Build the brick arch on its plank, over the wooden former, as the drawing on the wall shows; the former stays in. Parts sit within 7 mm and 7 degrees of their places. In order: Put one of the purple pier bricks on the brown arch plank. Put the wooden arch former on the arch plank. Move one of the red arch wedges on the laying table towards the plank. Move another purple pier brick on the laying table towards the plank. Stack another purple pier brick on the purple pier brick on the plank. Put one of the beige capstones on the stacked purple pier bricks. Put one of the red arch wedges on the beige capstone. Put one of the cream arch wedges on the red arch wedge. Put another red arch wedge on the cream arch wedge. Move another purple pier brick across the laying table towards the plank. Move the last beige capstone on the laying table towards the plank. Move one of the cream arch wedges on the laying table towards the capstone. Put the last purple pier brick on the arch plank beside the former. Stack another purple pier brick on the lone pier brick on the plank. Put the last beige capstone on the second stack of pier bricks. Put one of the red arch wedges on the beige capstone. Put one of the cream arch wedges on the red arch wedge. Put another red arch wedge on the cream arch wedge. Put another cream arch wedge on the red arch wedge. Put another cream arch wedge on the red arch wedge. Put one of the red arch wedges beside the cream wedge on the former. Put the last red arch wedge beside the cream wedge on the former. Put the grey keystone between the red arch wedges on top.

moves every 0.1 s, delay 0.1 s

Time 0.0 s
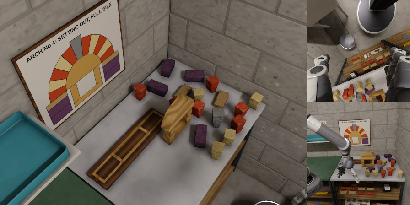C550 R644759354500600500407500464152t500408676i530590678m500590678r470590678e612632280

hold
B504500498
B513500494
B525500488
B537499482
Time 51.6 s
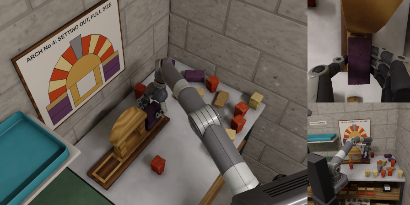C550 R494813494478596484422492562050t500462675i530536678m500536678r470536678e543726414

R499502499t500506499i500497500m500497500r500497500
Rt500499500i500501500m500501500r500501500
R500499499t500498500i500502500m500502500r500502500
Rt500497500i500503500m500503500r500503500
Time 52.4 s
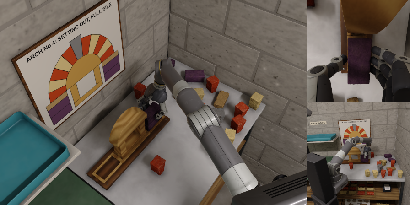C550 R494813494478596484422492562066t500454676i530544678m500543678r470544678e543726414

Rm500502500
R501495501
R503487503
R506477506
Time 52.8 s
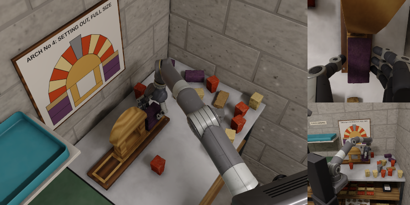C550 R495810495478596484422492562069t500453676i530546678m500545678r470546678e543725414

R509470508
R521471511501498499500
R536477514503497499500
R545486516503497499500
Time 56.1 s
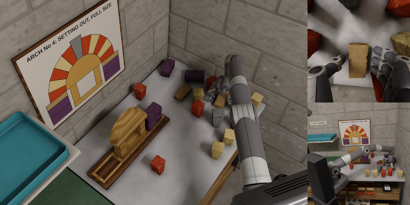C550 R592833531494600503411493545066t500454676i530544678m500543678r470544678e587743433

R500505500t500501500i500499500m500499500r500499500
Rt500506499i500498499m500498499r500498499
Rt500515496i500493498m500493498r500493498
Rt500523493i500488497m500488497r500488497
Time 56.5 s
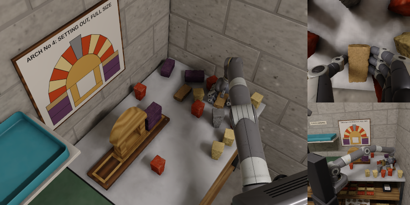C550 R592835531494600503411493545053t500461676i530537678m500537678r470538678e587744433

R500499500t500521494m500488498
R500492500t500522494i500488498m500487498r500488498
R499483500
R498473497
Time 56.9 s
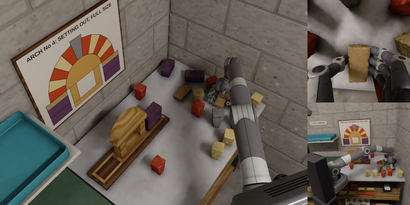C550 R592833531494600503411493545050t500463675i530536678m500536678r470536678e587742432

R496466494
R492466492501501500500e489470492
R490472491e488473492
R492484494500501501500e493486495
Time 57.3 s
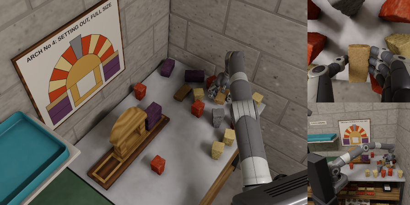C550 R589819527493600504412492546050t500463675i530536678m500536678r470536678e583730429

Re498497499
hold
hold
R500498499
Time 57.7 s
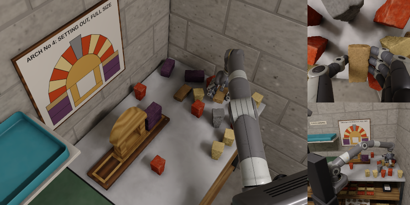C550 R589818527493600503412492547050t500463675i530536678m500536678r470536678e582729428

hold
R495494498
R486486493
R476478489500501500500
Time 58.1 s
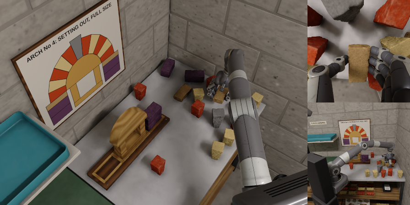C550 R587817526492600503412492547050t500463675i530536678m500536678r470536678e580726427

R469474486
R463474485500502500500
R458476484500502499500
R456480483500502499500
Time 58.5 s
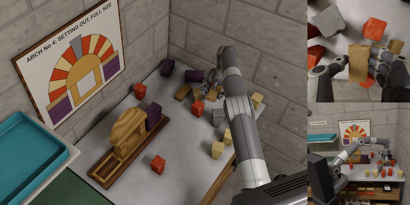C550 R570805519493600504413492549050t500463675i530536678m500536678r470536678e571715420

R455483483500502500500
R455485483500502500500
R454485483500502500500
R453487483499502500500
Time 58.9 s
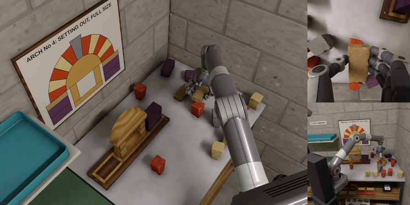C550 R552799513493600504415492552050t500463675i530536678m500536678r470536678e561708413

R453488483499502500500e476495486
R453488484500502500500
R452488483500502499500
R453489483500502499500
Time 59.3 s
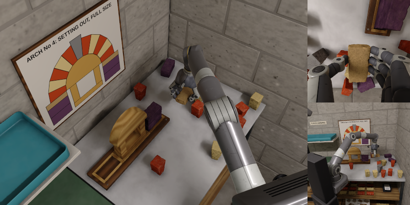C550 R531795506493600504416493555050t500463675i530536678m500536678r470536678e551706407

R453491483500502500500
R453493483500502500500
R453495482500502500500
R455498483500502500500
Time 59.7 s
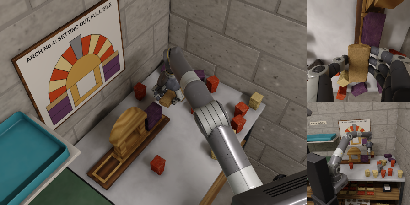C550 R510792498494600504418493557050t500463675i530536678m500536678r470536678e543707402

R460502484500502500500
R469508487501502500500
R481513490
R491510494
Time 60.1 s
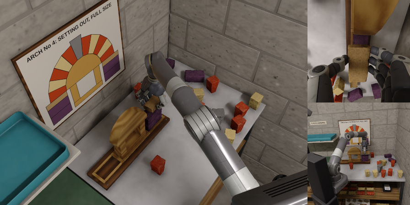C550 R493794492495600504420493560050t500463675i530536678m500536678r470536678e536710399

R498504498
hold
hold
hold
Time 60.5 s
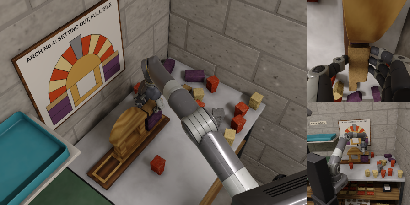C550 R492797491495600504420493560050t500463675i530536678m500536678r470536678e536710399

R500503499
R499508498500501499500
R498510498e494505498
R498509498e495504498
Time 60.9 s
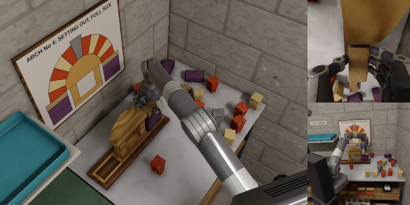C550 R492800490495600504421494560050t500463675i530536678m500536678r470536678e535711399

R499506498e497501498
R500504498t500516496i500491498m500490498r500491498
R500502499t500505499i500497499m500497499r500497499
Rt500499500i500501500m500501500r500501500
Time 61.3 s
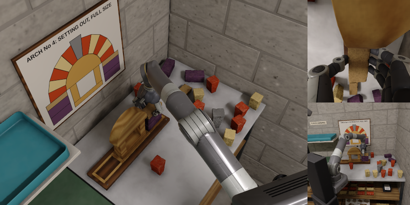C550 R491803490495600504421494560052t500461676i530536678m500536678r470536678e534712399

R500499500t500498500i500502500m500502500r500503500
Rt500498500i500503500m500504500r500504500
Rt500497500i500504500m500504500r500504500
Rt500492500i500507500m500507500r500507500
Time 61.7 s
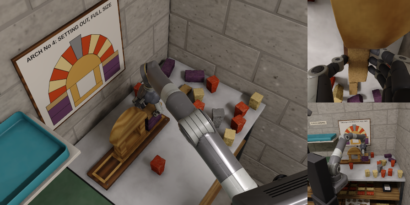C550 R491803490495600504421494560058t500459676i530539678m500540678r470540678e534711399

Rt500493500
Rt500495500
Ri500502500
R501495500
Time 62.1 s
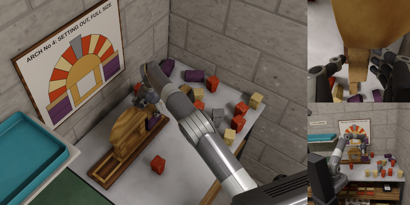C550 R491803490495600504421494560069t500453676i530545678m500545678r470545678e534712399

R501488501
R504481502502500499500
R509478503505500498500t500501500i500499500m500499500r500499500
R517480503509500495500t500502500
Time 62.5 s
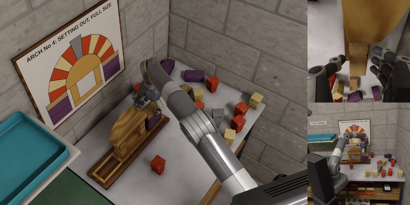C550 R494794491498599510420492560069t500453676i530545678m500545678r470545678e535708396

R526483503513500493500t500506500i500497500m500497500r500497500
R531488503515500492500t500501500i500499500m500499500r500499500
R535492503515500491500
R537497504515500490500i500501500m500501500
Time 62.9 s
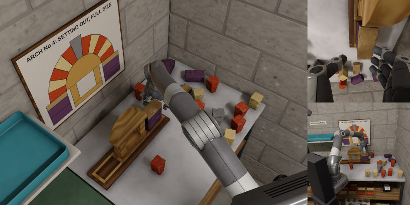C550 R507790493508595529419489558065t500455676i530543678m500543678r470544678e535696384

R537500504515500490500
R537504504515500490500
R537507505515500490500e484501475
R535512506515500490500
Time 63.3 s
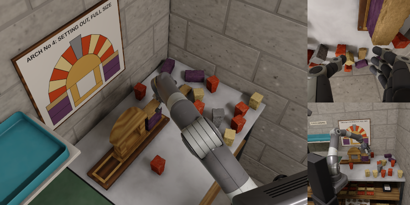C550 R524791495520585549418488556066t500454676i530544678m500544678r470544678e532693373

R534515507515500489500
R534518507515500489500
R533521508515500489500
R531521508515500490500
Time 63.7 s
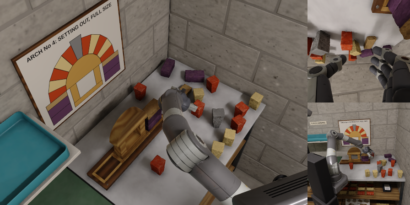C550 R539798499532568566416488553066t500454676i530544678m500544678r470544678e519703367

R529521508514500490500
R525520507512500491500
R519518507509500493500
R512512505506500496500
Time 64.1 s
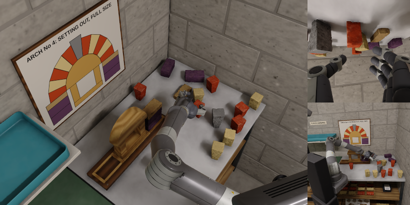C550 R550807502539551577414490551066t500454676i530544678m500544678r470544678e504725364

R505505502
hold
hold
R500502501
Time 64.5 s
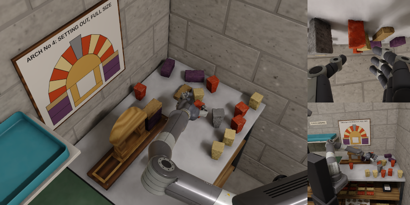C550 R551807503540549578414490550066t500454676i530544678m500544678r470544678e503729363

R503510503
R506520506
R508528510
R510531511
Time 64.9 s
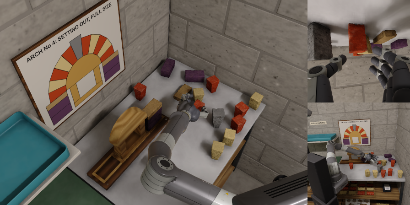C550 R553817506540549577414490551066t500454676i530544678m500544678r470544678e502736367

R509530509
R507526508t500504500i500496500m500496500r500496500
R506519506t500512500i500488500m500488500r500488500
R504513504r500488500
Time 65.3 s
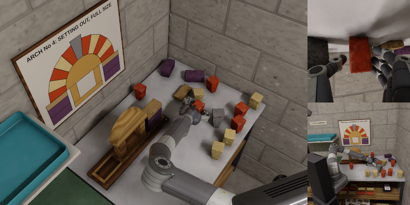C550 R556827509540549577414490551059t500458676i530540678m500540678r470540678e501746373

R502506502t500503500i500499500m500499500r500499500
Rt500502499i500501499m500501499r500500499
R501501500500500500500t500510497i500496499m500496499r500495498
Rt500519495i500491498m500490498r500489498
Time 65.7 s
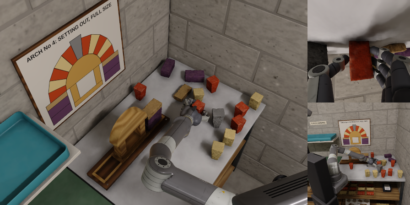C550 R557828510540549578414490550049t500464675i530536677m500536677r470536678e502747374

R500499500t500518495i500490498m500490498r500489498
R500493500t500520495i500488498m500487498r500486498
R500486499
R497478499498500502500t500521494
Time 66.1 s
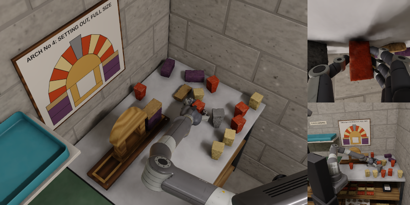C550 R557825509540550577414490550047t500464675i530534677m500534678r470534678e502745373

R494475498495500504500m500489498
R491474498492500506500r500488497
R488476497490499508500
R487478496491499508500
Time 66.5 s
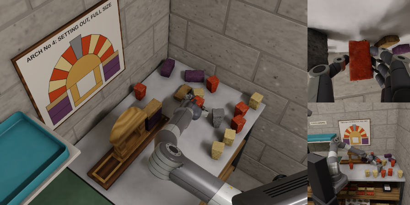C550 R553816508535560572415488551047t500464675i530534677m500534678r470534678e512721377

R489482496493500506500
R493490498496500503500
hold
hold
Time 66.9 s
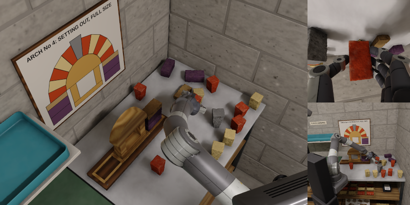C550 R550811507531567568415487552047t500464675i530534677m500534678r470534678e519710379

hold
R493492497496499504500
R485485494492499507500
R481478493489500508500e536466507
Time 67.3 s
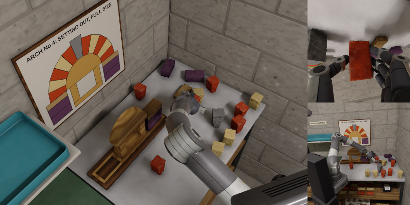C550 R545808506526574562416486552047t500464675i530534678m500534678r470534678e526703380

R478477492487499510500e540468509
R475475493486499511500e543471511
R477474493486499512500e539478513
R476475493485499512500e534485513
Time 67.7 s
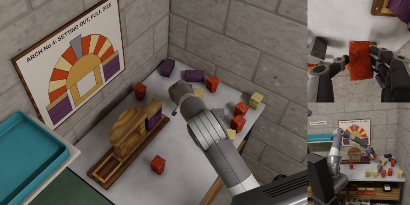C550 R535798502512588546418483555047t500464675i530534678m500534678r470534678e542691384

R475477492485499512500
R475478493485499512500
R476479494485499512500
R474482495485499512500
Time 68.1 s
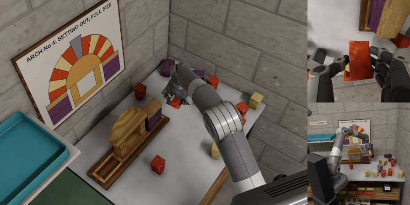C550 R524789499496597525420482558047t500464675i530534678m500534678r470534678e552690391

R472485496485499512500
R470489497485500512500
R469493498485500512500
R467496499485499512500
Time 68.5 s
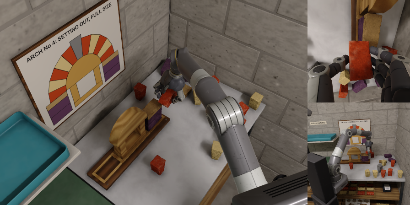C550 R512785497481598505423482561047t500464675i530534678m500534678r470534678e555697401

R467499499486499512500
R470503498487500511500
R474506496488500510500
R480510495491500507500
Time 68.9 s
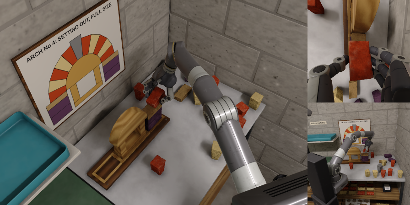C550 R497787496465592484425482564047t500464675i530534678m500534678r470534678e555711413

R487512494495500504500
R494507495
hold
hold
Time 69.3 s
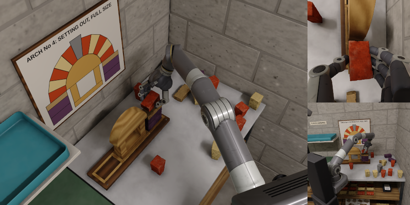C550 R495790494463591482426483565047t500464675i530534678m500534678r470534678e554715414

R501499500
R500500500
R498504497
R496509494
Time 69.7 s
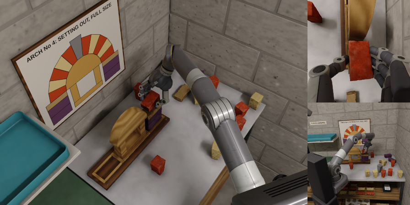C550 R494791494463591482426483565047t500464675i530534678m500534678r470534678e554714414

R496510494500500499500
R497508495
R498505496
R499504497t500516495i500492498m500492498r500491498
